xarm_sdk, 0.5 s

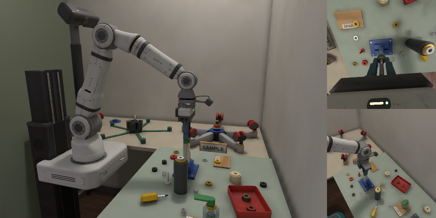R 523 28 161, -1 -1 -100, 0 -100 1, 22. Camera 704 -822 465, -30 93 -22, 95 31 -1
arm.set_servo_cartesian([522.6, 28.3, 160.7, 179.6, 0.5, 0.2])
arm.set_gripper_position(167)

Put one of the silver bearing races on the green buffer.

arm.set_servo_cartesian([522.2, 28.3, 159.1, 179.7, 0.5, 0.2])
arm.set_gripper_position(275)
